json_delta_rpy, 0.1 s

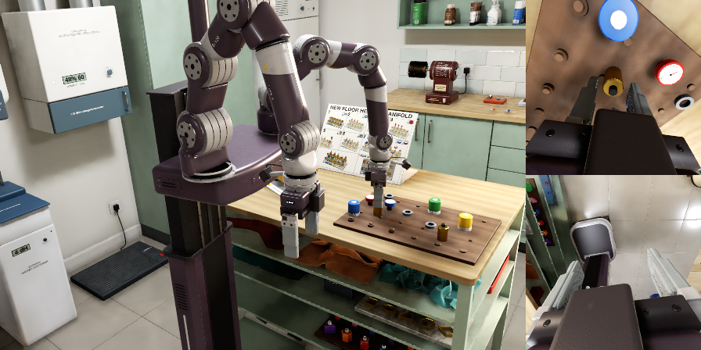R 330 -248 268, 0 0 -100, 0 -100 0, 94. L 315 415 67, 1 1 -100, -22 98 1, 44. Base. Camera 693 -1024 759, -46 81 -37, 88 48 -6

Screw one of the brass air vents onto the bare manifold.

{"left": {"position": {"x": 0.2, "y": 0.1, "z": -6.3}}}
